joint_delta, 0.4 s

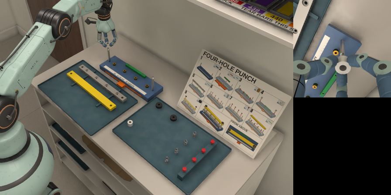R joints -20 64 39 -2 73 20, 652 242 153, 0 -1 -100, 100 1 0, 17, tips 0 -16 146, 15 9 146, -15 8 146. Torso joints 319. Base. Camera -131 -816 1125, 49 48 -73, 70 -71 0

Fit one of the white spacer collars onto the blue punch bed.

R502509490503507497485t500512495i485491492m516491491
